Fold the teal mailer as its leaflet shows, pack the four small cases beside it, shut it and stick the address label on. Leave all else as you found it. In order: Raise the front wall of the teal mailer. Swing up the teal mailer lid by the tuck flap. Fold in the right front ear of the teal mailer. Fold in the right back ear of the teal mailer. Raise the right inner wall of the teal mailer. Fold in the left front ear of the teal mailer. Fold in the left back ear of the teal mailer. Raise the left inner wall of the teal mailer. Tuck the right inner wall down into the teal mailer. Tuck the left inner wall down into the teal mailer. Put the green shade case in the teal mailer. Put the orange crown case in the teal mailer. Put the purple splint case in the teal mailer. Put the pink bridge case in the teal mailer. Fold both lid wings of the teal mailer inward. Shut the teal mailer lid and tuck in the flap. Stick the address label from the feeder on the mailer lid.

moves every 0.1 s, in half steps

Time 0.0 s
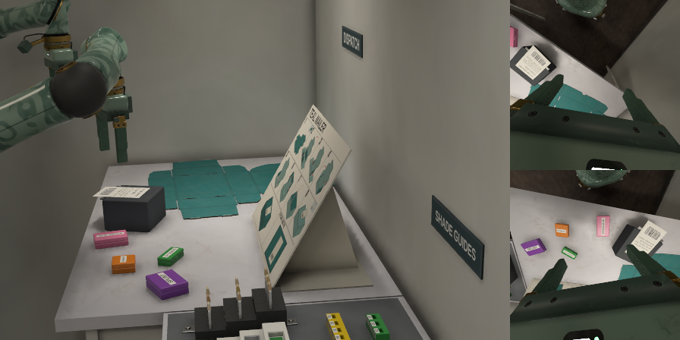C516 R424600644500600499453500588110e426552572 L379585727500600499453501588110e315545759

R500500500500500500490 L499500498500500500460
R508508512500506500500 L506512490500518500500
R524522530500514500500 L516530478502548499500
R535532543500518500500 L524544472504566498500
R537534546502518499500 L528548470504570498500
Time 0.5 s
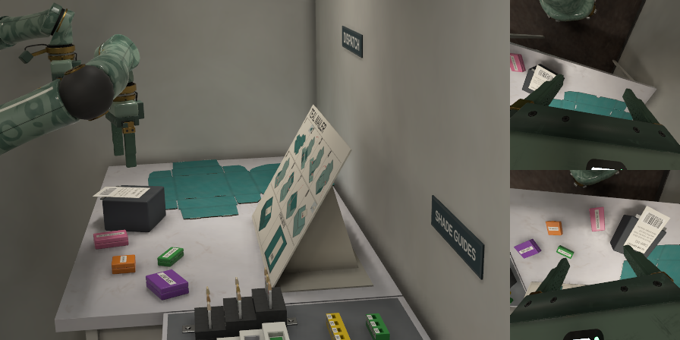C516 R429606651499600499463501593100e428554578 L383592722501600501489499599107e320550759

R536532545501518497500 L527546469501570497500
R536532545501520497500 L524544468501570497500
R536532545502520499500 L525546469504570498500
R536534545502520499500 L527546469504568498500
R536534545501520497500 L526546467501568497500
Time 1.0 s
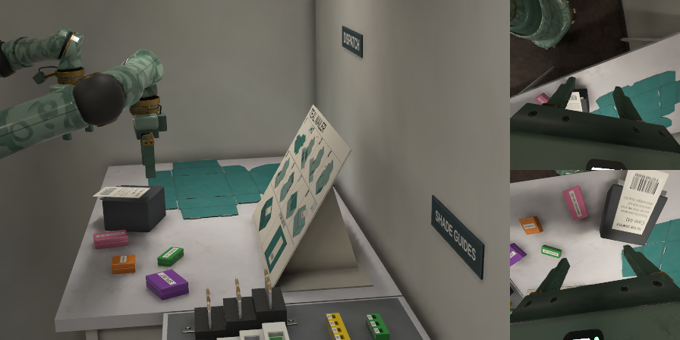C516 R439614662500600499479501598100e430560590 L389604714503600502548497588070e333562759

R537532546501520497500 L524546468501570497500e543560492
R537532546502520499500 L525546469504570498500e542564490
R536534545502518499500 L527546469504570498500
R538532544501518497500 L526546467503570496500
R536532545501520497500 L524546468503570496500
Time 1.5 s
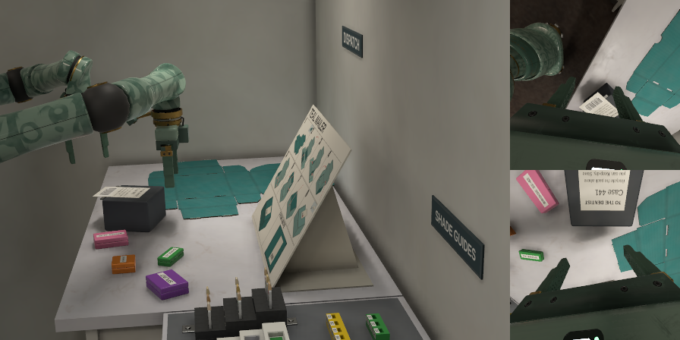C516 R450625676501600499499501600100e429566605 L397619705507600500595494531070e344578756

R534532545502520499500 L524544468504568498500
R536532545502520499500 L526544467502568499500e528568472
R528524533501514497500 L517534476501552497500
R510510515 L506514490501522497500
hold
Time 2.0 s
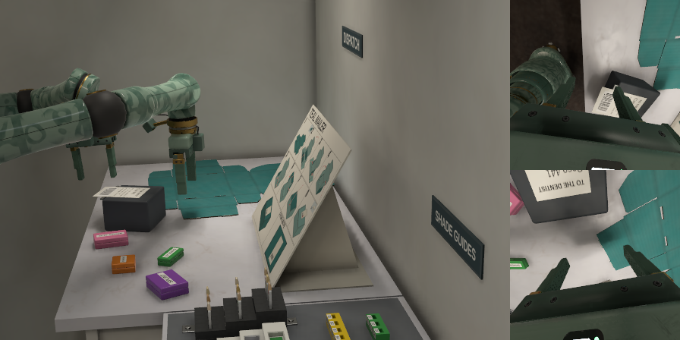C516 R457631684502600499511500599100e425572619 L402627699508600499599492489070e350592750

R499498498
hold
L498500501500500500500
R498496501 L497498499e499488503
R497484499e494480501 L496486497e493440508
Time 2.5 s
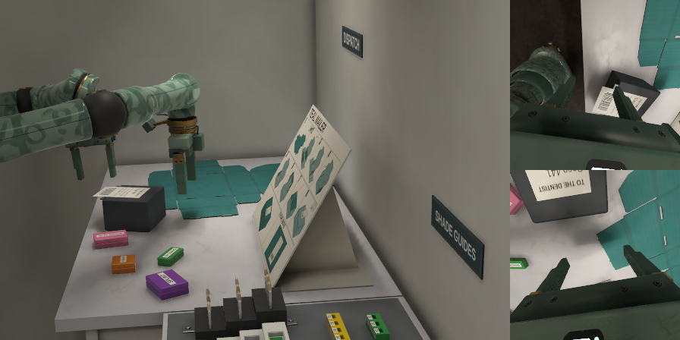C516 R457631684502600500511500599100e425572618 L402627699508600499599492489070e350591750

R497470499e485460505 L497470499e486400507
R497462499e479456508 L498464501e482398500
R499474498e482468509 L497474499e487424496
R502494499e490486507 L501492502e494456496
R503504501
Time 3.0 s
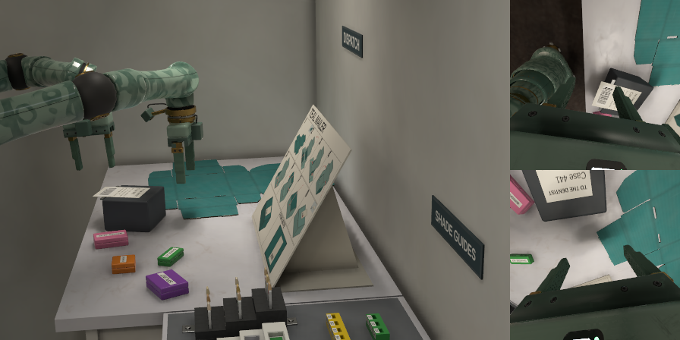C516 R457624684502600500511500599100e421564621 L402621699508600499599492489070e346569751

hold
hold
R497496499
hold
B501500501
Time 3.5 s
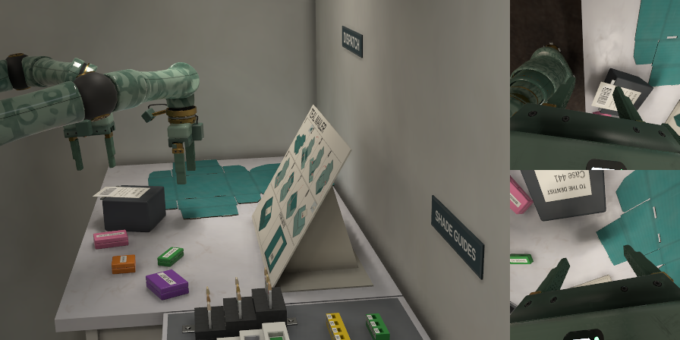C516 R457625684502600500511500599100e421564621 L402621699508600499599492489070e346569751

B503500502
B504500503
B506500503
B508500505
B510499506
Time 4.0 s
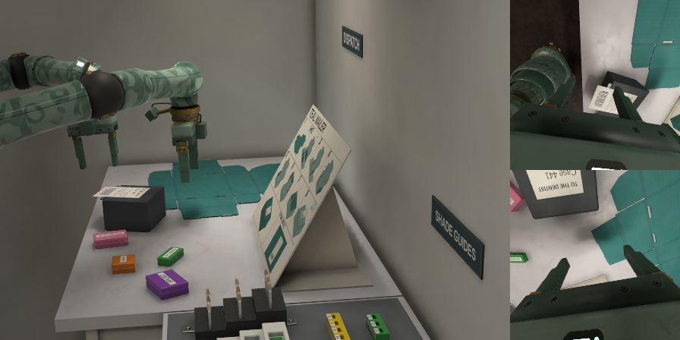C516 R459625688502600500510500600100e423564623 L404621702508600499599492490070e347569753

B511499507
B512500508
B514500509
B515500509
B516499510
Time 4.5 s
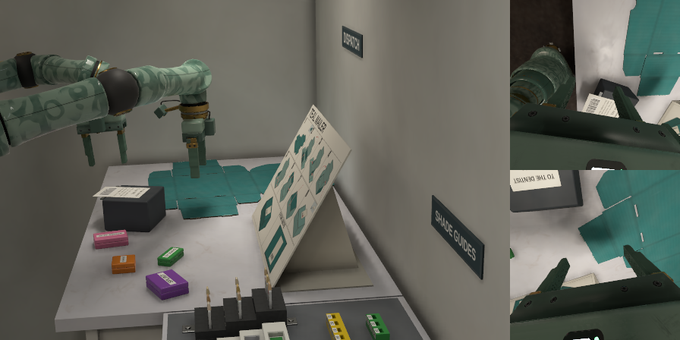C516 R464625696502600500507500600100e430564630 L408621709508600499599492493070e350569757

B518499511
B519500512
B519500512
B520499512
B521499513
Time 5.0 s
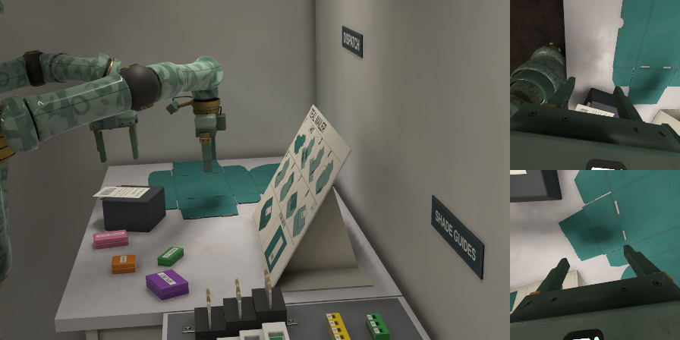C516 R469625707502600500502500600100e439564641 L413621717508600500600492498070e353569764

B521500514
B521500514
B522499513
B522499513
B522499514
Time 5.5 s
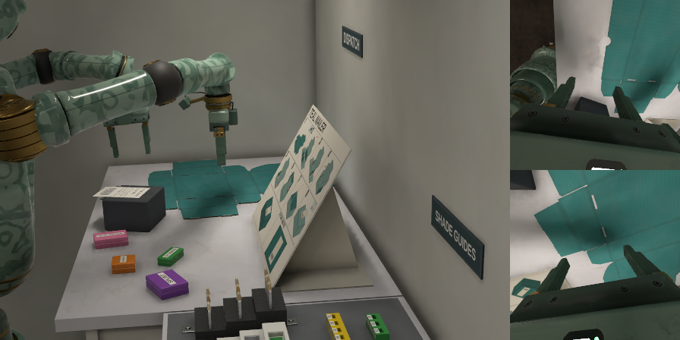C516 R476625722502600500497500600100e449564653 L420621729508600500600492503070e357569771

B522500514
B521500513
B521499513
B520499513
B519500512
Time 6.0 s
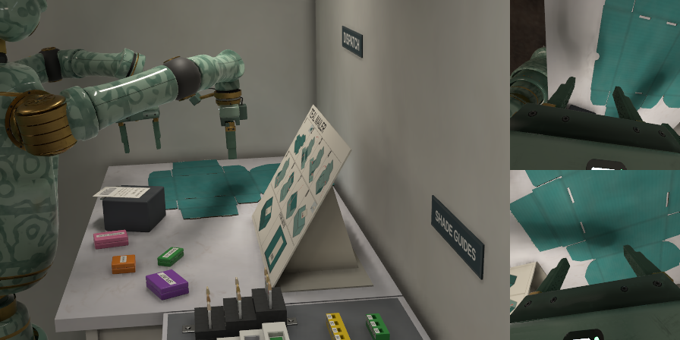C516 R482625736502600500491500600100e458564666 L425621740508600501599492509070e360569779

B519500511
B518499511
B516499511
B515500510
B514500509
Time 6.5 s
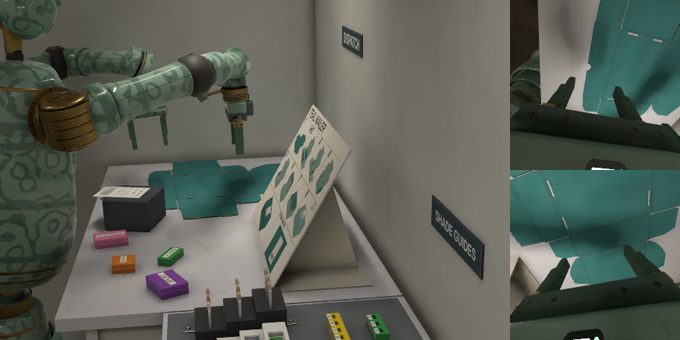C516 R485625746502600500488500599100e465564677 L428621748508600501599492512070e362569786

B513500508
B511500507
B509499505
B508499505
B506500504
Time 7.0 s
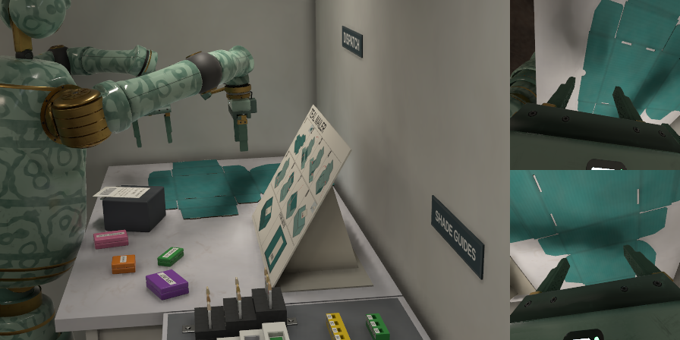C516 R487625754502600500485500599100e469564683 L430621754508600501599492515070e363569790

B505500503
hold
hold
hold
hold
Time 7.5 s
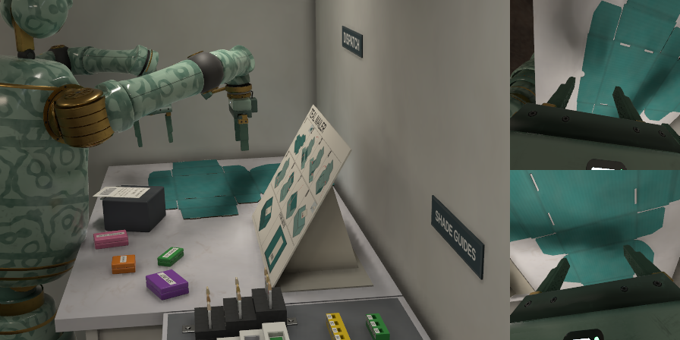C516 R488625755502600500485500599100e469564685 L431621755508600501598492515070e363569790

hold
hold
hold
R498532501 L497536499
R498566501 L497574499
R499578503 L497588499
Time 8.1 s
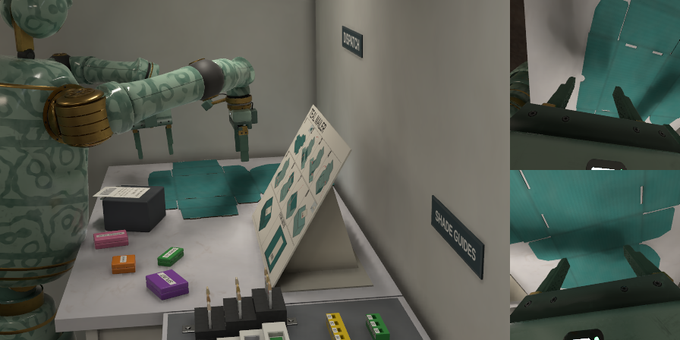C516 R488634755502600500485500599100e470568685 L430632755508600501598492515070e363575791

R501574502 L497584499
R498572501 L496580497
R498568501 L496574497
R498550501 L497550499
R500528500 L500524500
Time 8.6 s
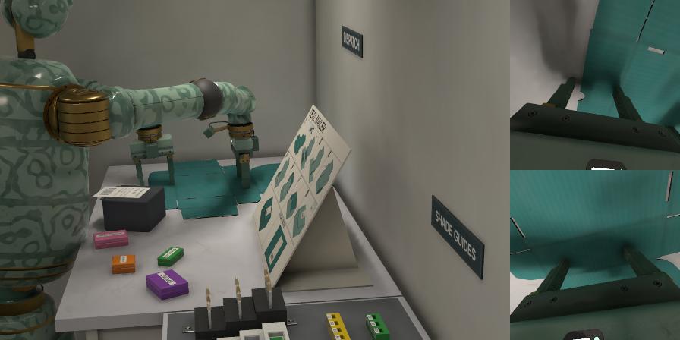C516 R487651756502600500485500599100e468579687 L430650755508600501599492515070e363588790

R499518498 L499512498
R499524498 L499516498
R499526498
hold
hold
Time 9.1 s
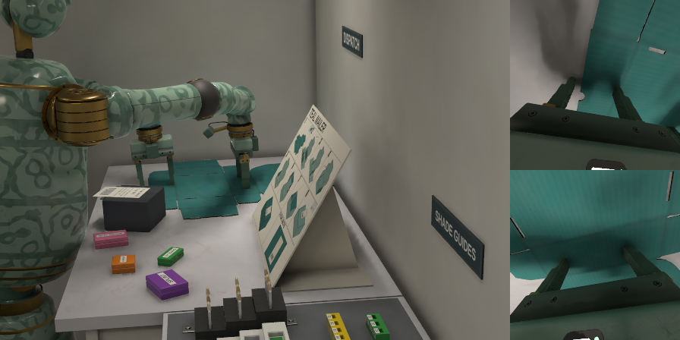C516 R487651756503600500485500599100e467580688 L430650755507600501599493515069e363588790

L509512500
L516510501
L521506503
L527502504
L522502504
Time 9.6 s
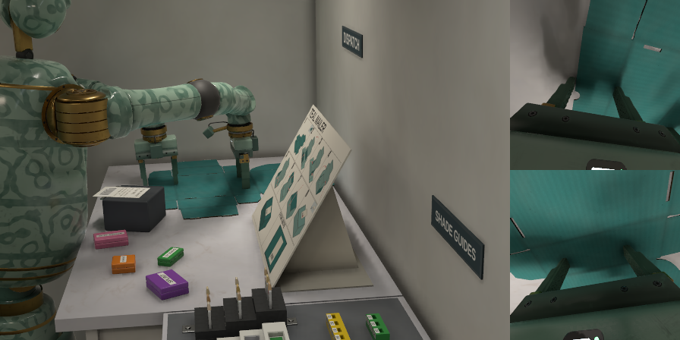C516 R487651756503600500485500599100e467580688 L433650755506600501599494515071e366588789

hold
R499526498501498502500 L510502502
hold
hold
L513492503
L514482502502498495500
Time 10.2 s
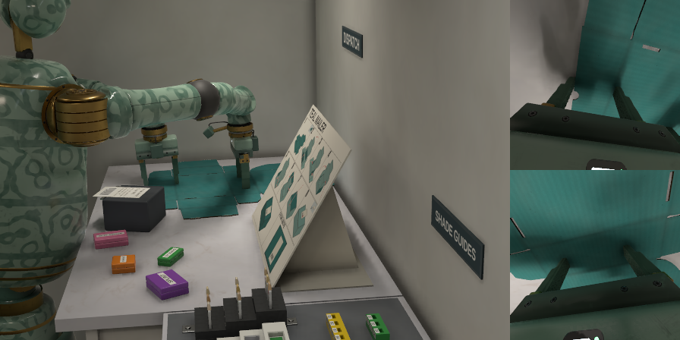C516 R487651756502600500485500599100e467580688 L433650755506600501599494515072e366588789

L517462503501498493500
L520446503502500490500
L525430505501500488500
L532418506501498488500
L544410507503498487500
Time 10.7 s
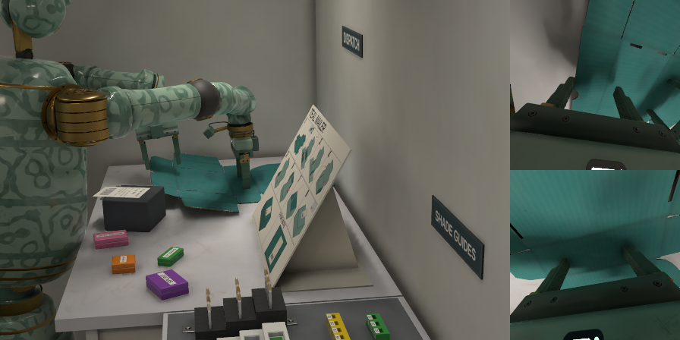C516 R488651756503600500485500599100e467580688 L435637756511599501598489515072e366579789

L552408510503500485500
L559416510502500486500
L554438509501498488500
L520492503
L483544497502500495500
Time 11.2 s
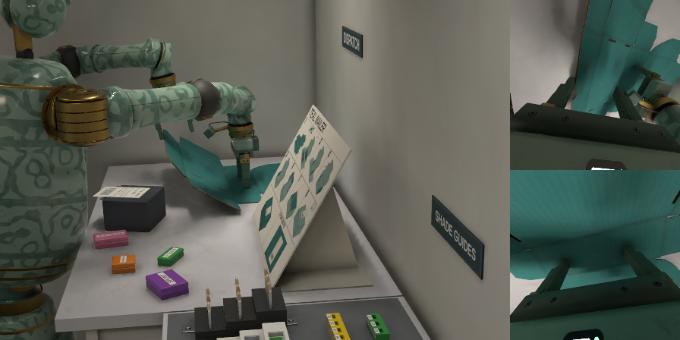C516 R488651756503600500485500599100e467580688 L445616757518598503597481516071e370570787

L466572495
L469580496
L476578497
L482574496
L487562497
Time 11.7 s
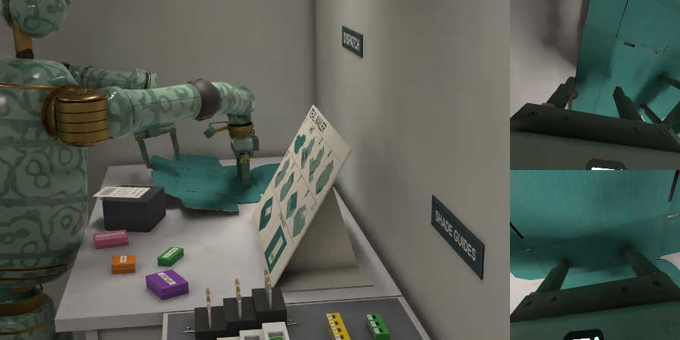C516 R488651756503600500485500599100e467580688 L435637756519598503597481515071e362582791

L487548497
L482526496
L475508495
L483500497499500498500
hold
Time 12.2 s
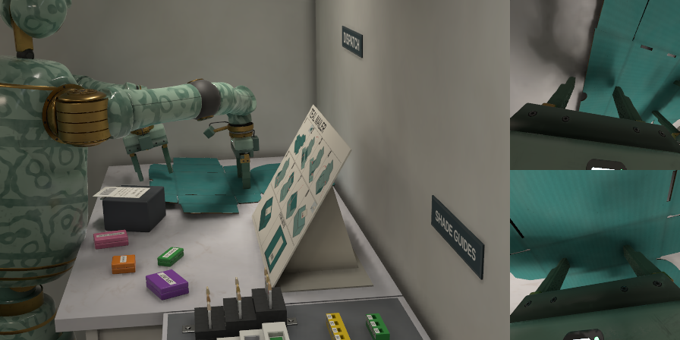C516 R488651756502600500485500599100e467580688 L429643755520598504597479515070e358586792

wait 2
L501500502
L501502502
L503512501
L504522500
L513518503
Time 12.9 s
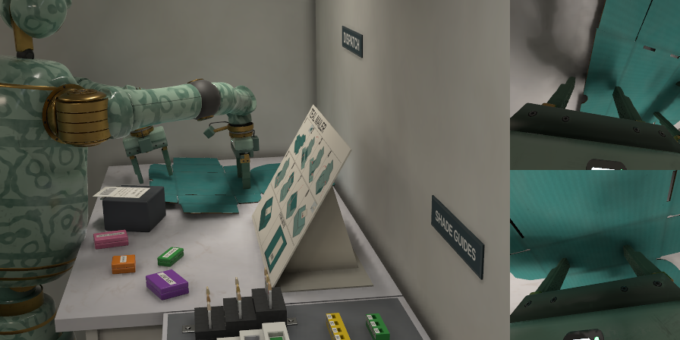C516 R488651756502600500485500599100e467580688 L429646755521598503597479515070e358588792

L525508505
L530504505
L527504504
L516502505
L511500504
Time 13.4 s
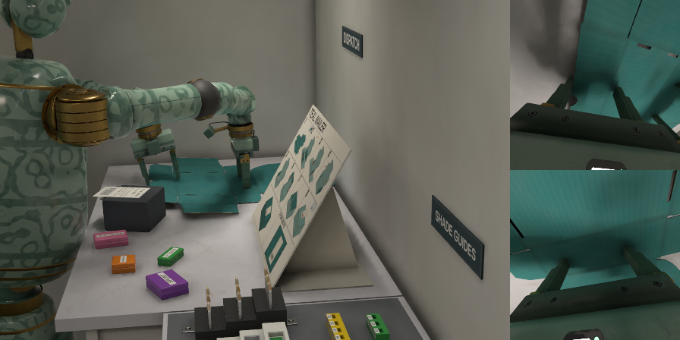C516 R488651756503600500485500599100e467580688 L434647755520598503597480515072e361589791

hold
hold
L511492504
L511482504
L513470504
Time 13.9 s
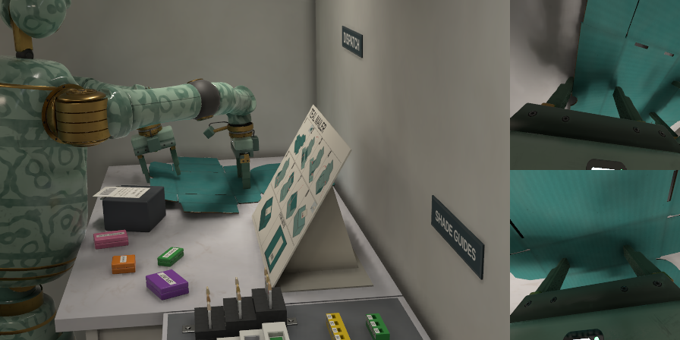C516 R488651756503600500485500599100e467580688 L435644755520598503597480515071e362587791

L516460505
L521448505
L526438507
L531434509
L538430508
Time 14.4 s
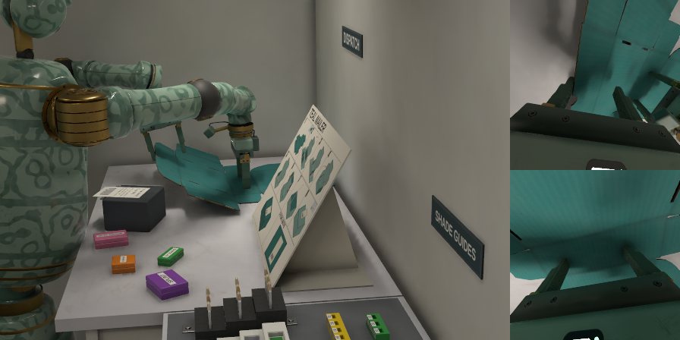C516 R488651756503600500485500599100e467580688 L440628756520598503597480515071e365578790

L548426511
L555426510
L538452508
L515484503
hold
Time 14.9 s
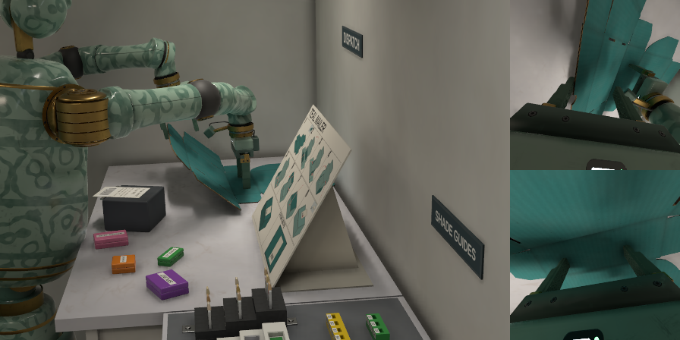C516 R488651756502600500485500599100e467580688 L448616758521598503597479515070e372569786

hold
L501490502500500500460
L499482503500500500460
L504482503500500500460
L505498502500500500468
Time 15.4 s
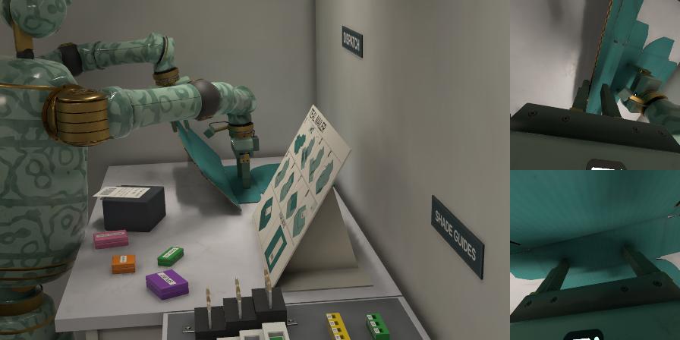C516 R488651756502600500485500599100e467580688 L448612758521598503597479515022e371567786

L476546497
L444588492
L456570493
L486528498
hold
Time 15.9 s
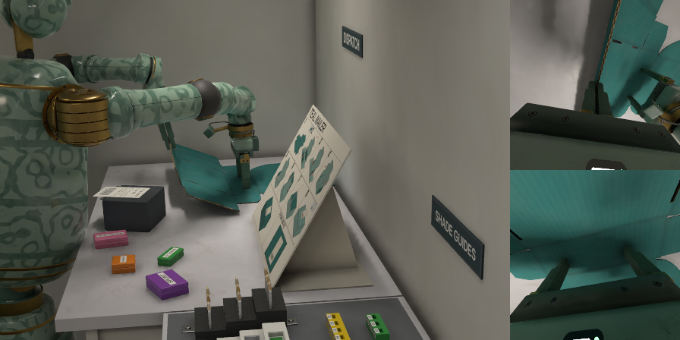C516 R488651756502600500485500599100e467580688 L441625757523597504596477515003e365575790

hold
L495502498498500505540
L488498499498500505540
L486484498499500503540
R497520499 L487474500498494501527
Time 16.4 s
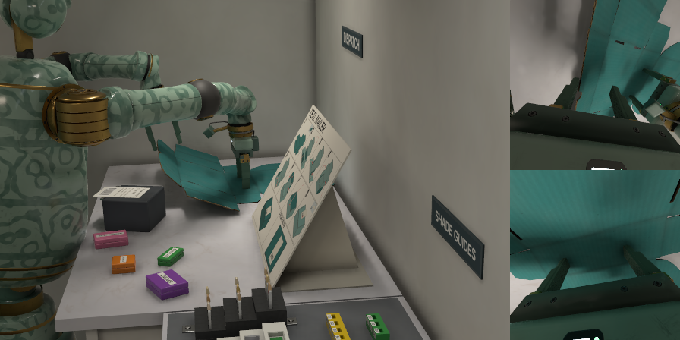C516 R488651756502600500485500599100e467580688 L438622756521598503596478516069e364573790

R497492499 L500480509493470495500e488492504
R501456497502498499500 L515494517488446486500
R517428485507498492500 L520502517484436481500
R535426462512498483500 L522508512479436481500
R560436438518498473500 L529514508476438479500
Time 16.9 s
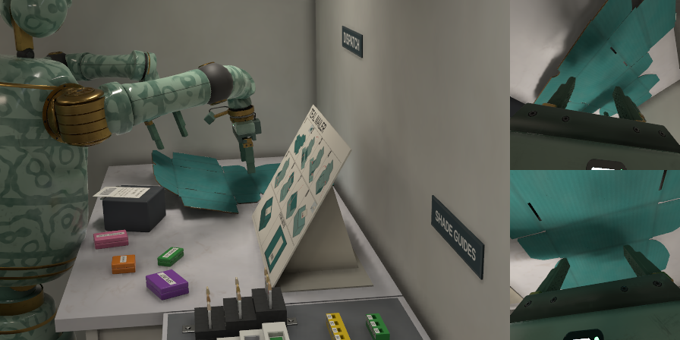C516 R491639752509600505483497599100e475569679 L442621760531595503575473560070e361574792

R579444422523496466500 L531522509474438475500
R584444415524494463500 L530524507471438474500
R585448419524494463500 L530522507472440476500
R595464440528492463500 L530522510474440475500
R607484468531486464500 L530524510473440473500
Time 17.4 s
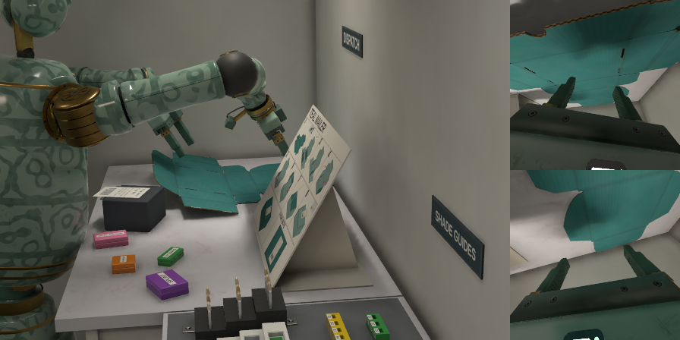C516 R519624731543584533472478593100e489559645 L452628763553585504516485598070e358582793

R614504491532484466500 L530528510474442475500
R611512507531484469500 L525532510476448479500
R568508506520488481500 L513542504486468485500
R521502503507496492500 L504554503495490491500
L498562501499500494500
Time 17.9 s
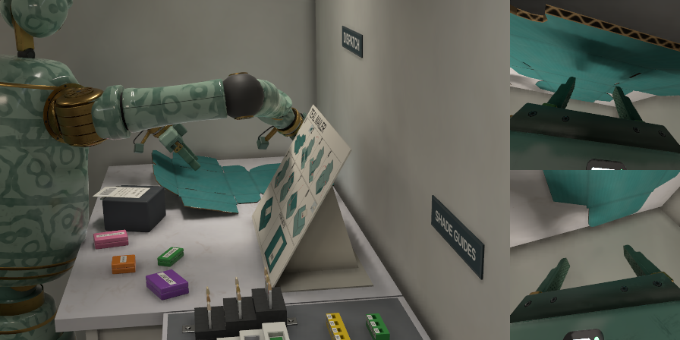C516 R537626731553567551458469585100e491569634 L456640764562578510484500599070e357594791

L497562499502500495500
L499546498
L499528498
L497520499
L497522499
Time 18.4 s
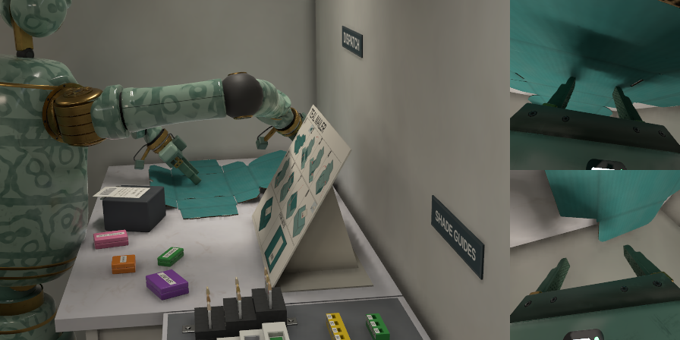C516 R537626731554567551458469585100e491569635 L456648764565575510484500599069e356601789

hold
L497522499
hold
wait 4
R502500504
hold
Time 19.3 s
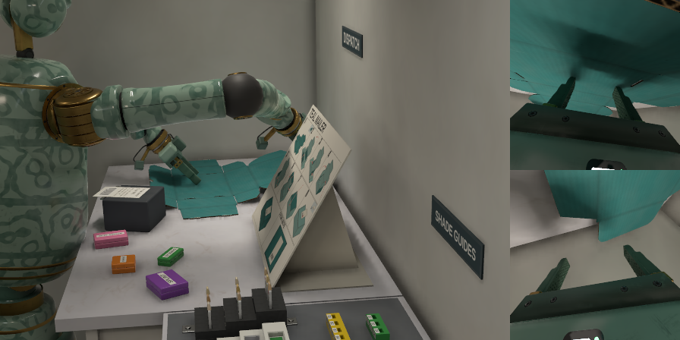C516 R537626731554567551458469585100e491569635 L456648764565575510484500599069e355602789

hold
hold
R504508504500500500460
R507518510500500500460
R508530512500500500460
R510540511500500500460
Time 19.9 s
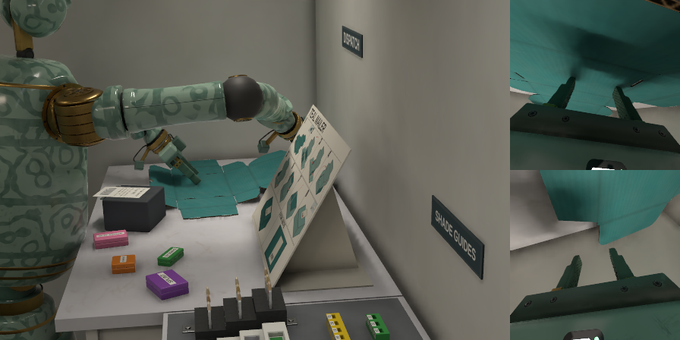C516 R538628732554567551458469585051e491571637 L456648764565575510484500599069e355602789

R512550510500500500460
R513556509500500500478
R513558509
R511554512
R503530528
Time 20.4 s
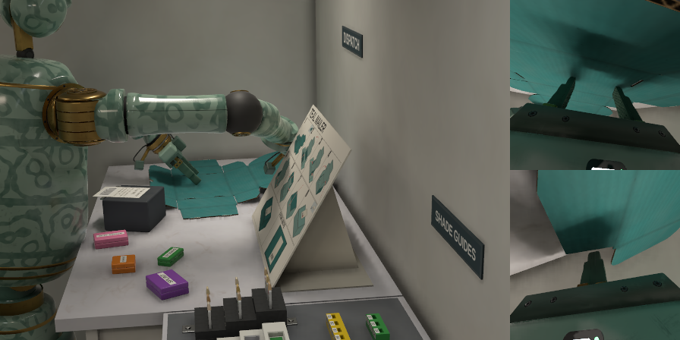C516 R541644735553567551458469585000e491580643 L456648764565575510484500599069e355602789

R495502543
R489470532
R488442511501500502500
R478414500499498512500
R464398496496498522500
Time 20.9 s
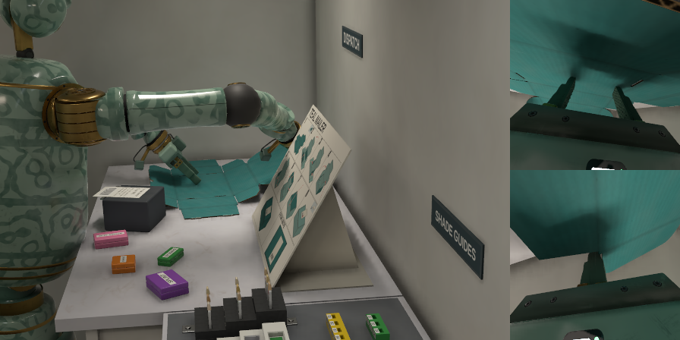C516 R539636741552568551458468585000e490574646 L456648764565575511484500599069e355602789

R448392495495500530500
R434394493493500535500
R417402491492498542500
R402410489492498547500
R388424487492498547500
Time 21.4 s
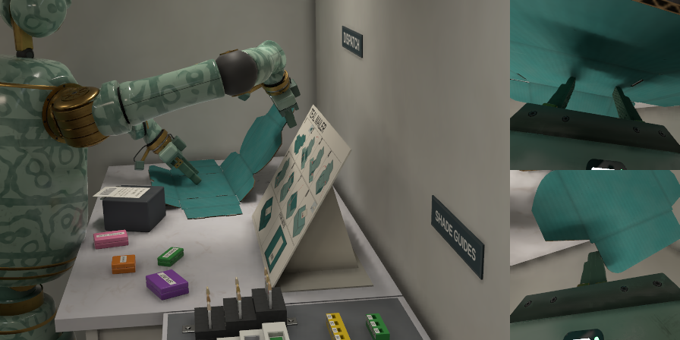C516 R518606738524585547471460587000e489557642 L456648764565575511483500599069e355602789

R380438485491498545500
R372454482493500539500
R369468481496500531500
R369486481497498521500
R368502479497498513500
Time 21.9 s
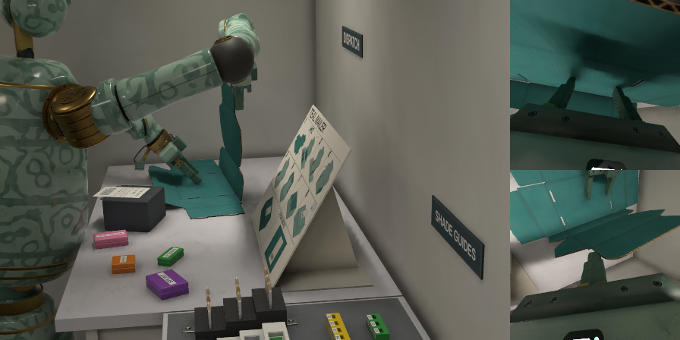C516 R484595733496590543484457589000e487551638 L457648765565575511483500598069e355602789

R373520479497500508500
R379534478
R385548480
R396556481
R438538489
